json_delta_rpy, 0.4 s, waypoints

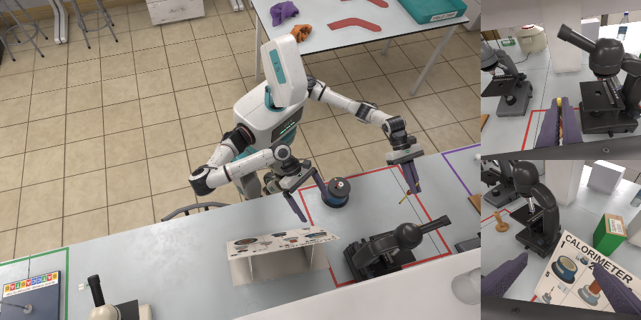R 496 -241 316, 73 0 -68, 0 -100 0, 122. L 714 84 318, 79 -34 -52, -39 -92 0, 5. Base. Camera 685 -760 1449, -40 35 -85, 69 73 -3

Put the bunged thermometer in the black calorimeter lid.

{"right": {"position": {"x": 0.1, "y": -0.1, "z": -0.2}}, "left": {"position": {"x": -164.5, "y": 5.0, "z": -6.0}, "rotation": {"roll": -0.1, "pitch": 0.4, "yaw": -6.6}, "grip": 0.00}, "base": {"forward": 0.0, "left": -0.1, "turn_left": 0.0}}
